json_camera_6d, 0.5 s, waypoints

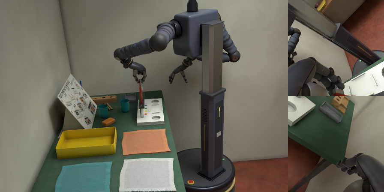R 264 -108 2380, 7 92 38, -99 4 9, 96, tips 15 -12 123, 21 106 124, 4 106 125, -13 107 122, -28 104 102. L -23 -94 1939, 7 82 57, -98 17 -12, 6, tips 15 -34 124, 24 -58 126, 6 -51 125, -10 -42 60, -22 -40 54. Base. Camera 906, -7 -92 -38
{"right": {"position": [0.264, -0.108, 2.380], "rotation": [-0.068, 0.387, -0.920, -0.995, 0.041, 0.091], "gripper": 0.096, "thumb": [0.015, -0.012, 0.123], "index": [0.021, 0.106, 0.124], "middle": [0.004, 0.106, 0.125], "ring": [-0.013, 0.107, 0.122], "little": [-0.028, 0.104, 0.102]}, "left": {"position": [-0.023, -0.094, 1.939], "rotation": [0.197, 0.544, -0.816, -0.978, 0.172, -0.121], "gripper": 0.006, "thumb": [0.015, -0.034, 0.124], "index": [0.024, -0.058, 0.126], "middle": [0.006, -0.051, 0.125], "ring": [-0.010, -0.042, 0.060], "little": [-0.022, -0.040, 0.054]}, "base": [0.000, 0.000, 0.000]}

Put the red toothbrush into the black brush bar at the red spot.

{"right": {"position": [0.264, -0.108, 2.380], "rotation": [-0.068, 0.387, -0.920, -0.995, 0.042, 0.091], "gripper": 0.096, "thumb": [0.015, -0.012, 0.123], "index": [0.021, 0.106, 0.124], "middle": [0.004, 0.106, 0.125], "ring": [-0.013, 0.107, 0.122], "little": [-0.028, 0.104, 0.102]}, "left": {"position": [-0.021, -0.059, 1.953], "rotation": [0.196, 0.544, -0.816, -0.978, 0.170, -0.121], "gripper": 0.000, "thumb": [0.017, -0.038, 0.123], "index": [0.023, -0.053, 0.124], "middle": [0.006, -0.051, 0.124], "ring": [-0.010, -0.042, 0.059], "little": [-0.021, -0.040, 0.054]}, "base": [0.000, 0.000, 0.000]}
